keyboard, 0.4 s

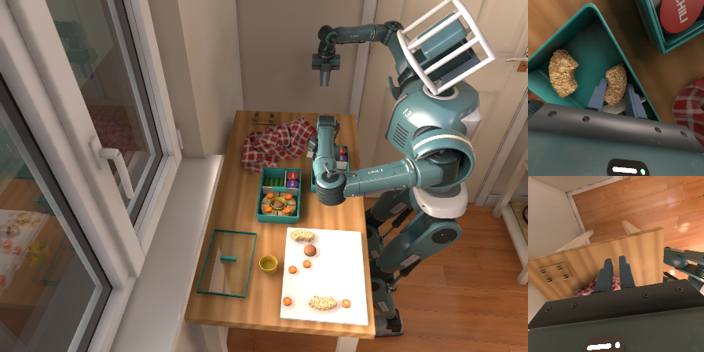R 225 945 1522, 1 100 0, 99 -1 -11, 13. L 185 1073 1132, 0 100 0, -63 0 78, 32. Base. Camera 1099, -2 70 72, 100 3 0

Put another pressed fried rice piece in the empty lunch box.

L> f1 z15
